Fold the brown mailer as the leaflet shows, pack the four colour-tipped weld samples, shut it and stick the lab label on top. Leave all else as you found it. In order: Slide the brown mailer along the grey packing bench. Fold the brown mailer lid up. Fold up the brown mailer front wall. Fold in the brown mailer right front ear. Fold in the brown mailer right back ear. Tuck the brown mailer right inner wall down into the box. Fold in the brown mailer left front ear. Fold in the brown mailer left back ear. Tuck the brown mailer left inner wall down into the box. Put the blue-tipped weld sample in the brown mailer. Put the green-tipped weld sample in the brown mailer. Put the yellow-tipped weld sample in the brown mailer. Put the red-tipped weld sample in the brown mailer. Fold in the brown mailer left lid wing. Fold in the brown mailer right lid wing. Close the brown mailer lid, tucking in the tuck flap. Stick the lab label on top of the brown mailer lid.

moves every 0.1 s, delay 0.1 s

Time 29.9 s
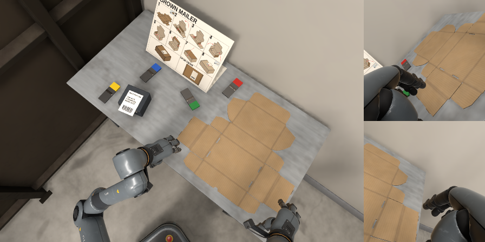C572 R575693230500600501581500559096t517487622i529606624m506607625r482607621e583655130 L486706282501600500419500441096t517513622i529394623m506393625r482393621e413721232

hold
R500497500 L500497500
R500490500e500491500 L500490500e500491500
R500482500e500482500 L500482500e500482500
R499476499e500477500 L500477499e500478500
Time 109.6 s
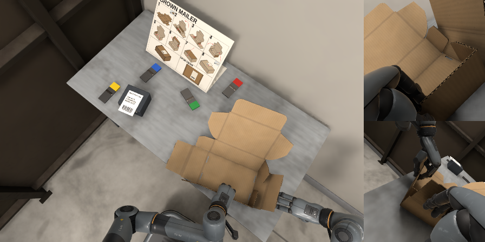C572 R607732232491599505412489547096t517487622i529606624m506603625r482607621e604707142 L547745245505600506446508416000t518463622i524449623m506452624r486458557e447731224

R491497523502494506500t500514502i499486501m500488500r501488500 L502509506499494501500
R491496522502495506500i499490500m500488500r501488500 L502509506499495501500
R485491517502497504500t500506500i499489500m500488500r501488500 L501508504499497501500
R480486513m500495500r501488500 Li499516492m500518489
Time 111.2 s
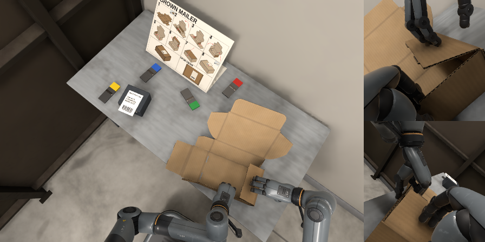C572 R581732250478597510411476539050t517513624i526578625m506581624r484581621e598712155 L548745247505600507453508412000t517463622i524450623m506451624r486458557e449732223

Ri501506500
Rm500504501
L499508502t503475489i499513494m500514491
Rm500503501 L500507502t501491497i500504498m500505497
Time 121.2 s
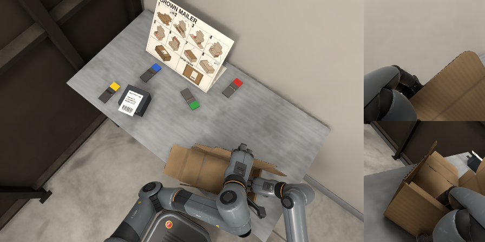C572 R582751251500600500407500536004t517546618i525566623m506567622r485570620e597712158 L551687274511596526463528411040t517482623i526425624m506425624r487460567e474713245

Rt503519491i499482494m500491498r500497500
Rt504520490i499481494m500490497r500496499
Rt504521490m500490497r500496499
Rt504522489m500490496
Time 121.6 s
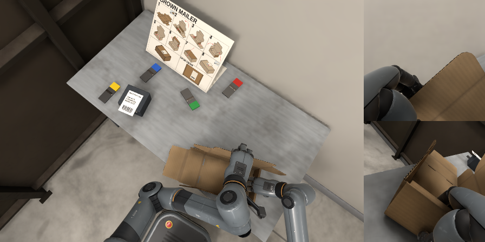C572 R582750251500600500407500536004t517545619i525565623m506566623r486568620e597712158 L551688274511596526463528411040t517482623i526425624m506425624r487460567e474713245

hold
Rt504523488i498481493m500489496r500496499
hold
hold
R500499499
hold
Rt504523488m500488495
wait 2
R501500497500502500500 L503500500500502500500
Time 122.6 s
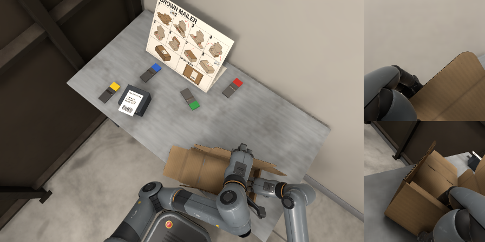C572 R582750250500600500407500536003t517545620i525564624m506565623r486567620e597712158 L551688274511596526463528411040t517482623i526425624m506425624r487460567e474713245

R502500494500505500500 L507500500500505500500
R503499493500506500500t504522489 L508500499500506500500
R503499493500506500500 L508500499500506500500
R503499494500506500500 L508500500500506499500
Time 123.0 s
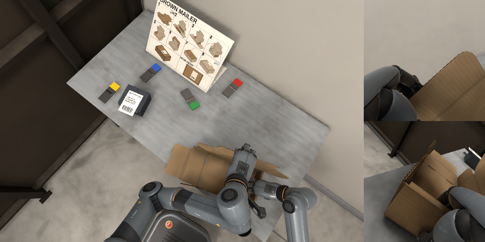C572 R584750248500600500410500543003t517545620i525564624m506565623r486567620e597713154 L554688273513596525456528415040t517482623i526425624m506425624r487460567e475713245

R503500494500506500500 L508500500500506500500
R503500494500506500500m500487494r500496499 L508500500500506500500
R503500494500505500500 L507500499500505500500
R502501496500503500500 L504500499
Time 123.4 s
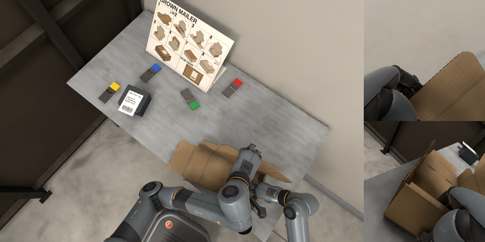C572 R585750245500600500414500550003t517544620i525564624m506565623r486567620e597714149 L558688273515596524449528419040t517482623i526425624m506425624r487460567e475712246

R501503499 L501500500500501499500
R500504500 L500500500
R499504500
R500504500
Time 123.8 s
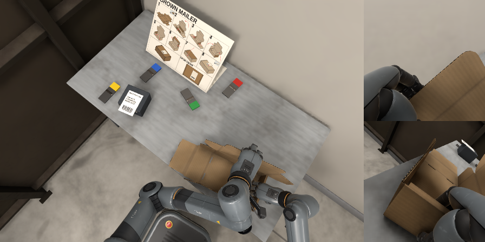C572 R585752245500600500414500551003t517544620i525563624m506565623r486566620e597715149 L558688273516596523448528419040t517482623i526425624m506425624r487460567e475712245

R500503500
R500503500
Rt505522490r500496499
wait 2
L505495509
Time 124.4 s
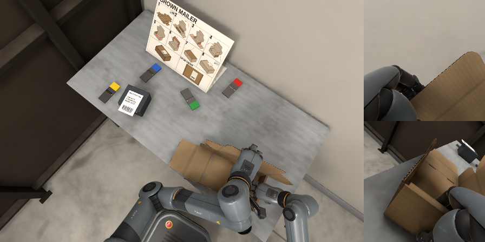C572 R585752245500600500414500551003t517544621i525563623m506565623r486566620e597715149 L558688273516596523448528419040t517482623i526425624m506425624r487460567e475712245

Ri499483494m500487493 L508488516i500500501e507486509
L508483515e505480515
L504479509e503478517
L501475504500500500500e506480513
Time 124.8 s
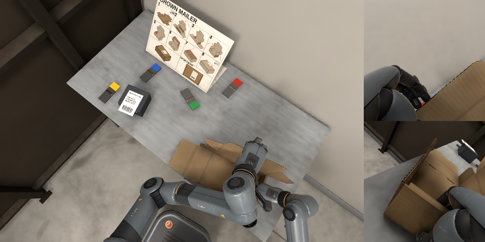C572 R585752245500600500414500551003t517544621i525563624m506564623r486566620e597714149 L561681278515596523448528419040t517482623i526425625m506425624r487460567e477705251

L500475499i500500499
L495486485499496501500
L490498471498492501500e502494504
L490511468497494501500e482482520
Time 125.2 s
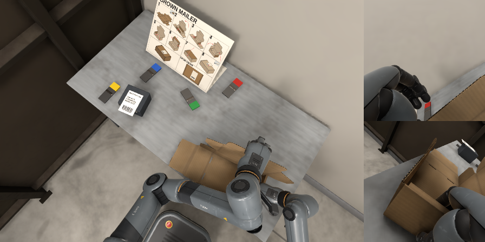C572 R585752245500600500414500551003t517544621i525563624m506564623r486566620e597714149 L558674272513596523453526416040t517482623i526425624m506425624r487460567e480700253

Rt504523489m500486493r500495498 L492523472496497502500e469474529
L493534477495499503500e473486518
L494540478495501503500e482507502
L495544478495502503500e485519493
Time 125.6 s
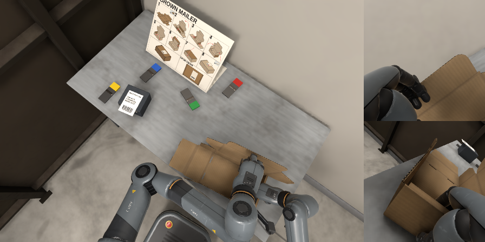C572 R585752245500600500414500551003t517544621i525563624m506564623r486565620e597715149 L555687261510598518454520414040t517482623i526425624m506425624r487460567e469696260

L494545479494503503500
L493545481495503503500
L493545481495503503500
L494545481495503503500
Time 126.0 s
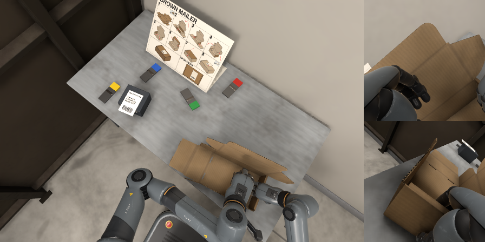C572 R585752245500600500414500551003t517544621i525563624m506564623r486565620e597714149 L552707252506599510450512414040t517482623i526425624m506425624r487460567e462705256

L494544481495503502500
L494541484497502502500e483513492
L495538488498501501500e485509494
L496534491
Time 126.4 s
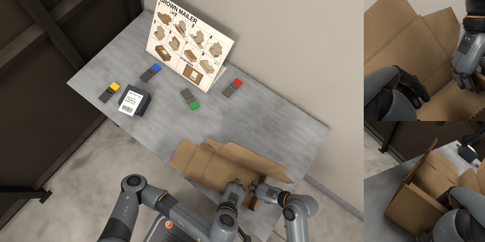C572 R585752245500600500414500551003t517544621i525563624m506564623r486565620e597715149 L549725244503600505447506416040t517482623i526425624m506425624r487460567e455712252

L497530492
L498518496
Ri499484494m500486492r500496498
hold
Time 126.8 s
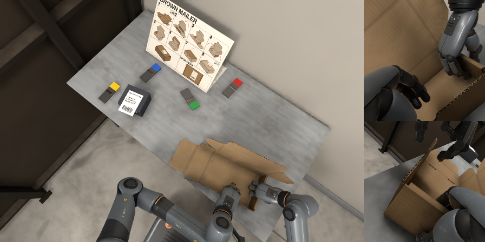C572 R585752245500600500414500551003t517544621i525563624m506564622r486565619e597715149 L548733242504600505447506416040t517482623i526425624m506425624r487460567e452714250

L500500500
L500502500t500498500i500502500m500502500
L501511501t500496500i500504500m500505500
L501521502500501501500t500496500
L501527503t500496500i500504500m500505500
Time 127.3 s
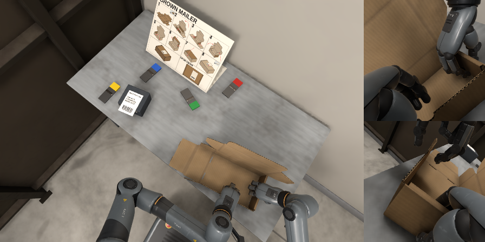C572 R585752245500600500414500551003t517544621i525563624m506564622r486565619e597715149 L548737242503600505446505416033t517479623i526428624m506429624r487460567e450715249

L501526503t500497500i500504500m500504500
L501515501t500497500i500504500m500504500
L500505500t500497500i500504500m500504500
Lt500497500i500504500m500504500
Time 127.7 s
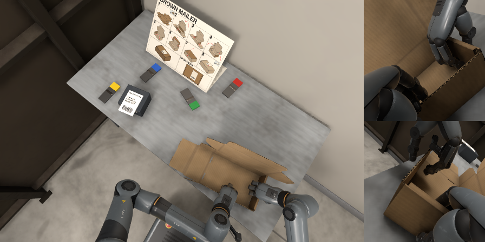C572 R585752245500600500414500551003t517544621i525563624m506564622r486565619e597715149 L548744243503600505446505416025t517475623i525433624m506434624r487460567e449716248

Lt500497500i500504500m500504500
Lt500496500i500504500m500505500
Lt500496500i500504500m500505500
Lt500496500i500504500m500505500
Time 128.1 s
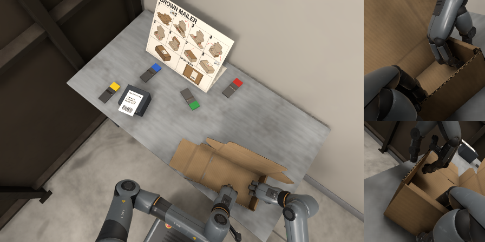C572 R585752245500600500414500551003t517544621i525563624m506564622r486565619e597715149 L548744243503600505446505416015t517471623i525438624m506440624r487460567e448716248

Lt500496500i500504500m500505500
Lt500496500i500504500m500505500
Lt500496500i500504500m500505500
L501503501t500496500i500504500m500504500
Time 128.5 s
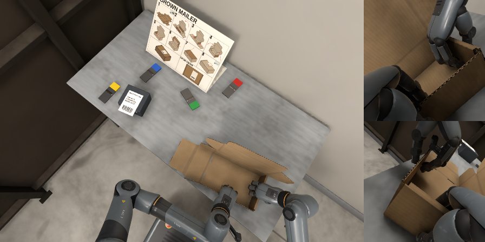C572 R585752245500600500414500551003t517544621i525563624m506564622r486565619e597715149 L548744243503600505446505416005t517466623i524443624m506446625r487460567e448716248

Ri500485494r499497499 L502505502t500496500i500505500m500503500
L501507502t500496500i500505500m500499500e499498501
L501508501t500493498i500503499m500503498r500499501
Lt502478491i499509495m500510494r500499500
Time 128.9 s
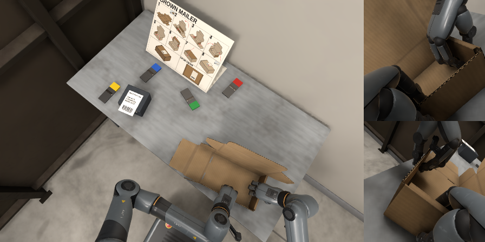C572 R585752245500600500414500551003t517544621i525563624m506564622r486565619e597714149 L548745244503600505446506416000t517465624i524448625m506448624r487460564e449715248

Lt505465482i499515492m500517490r500499498
Lt506463479i499516491m500516490r500499498
Li499515492r500499498
L501505502r500499497
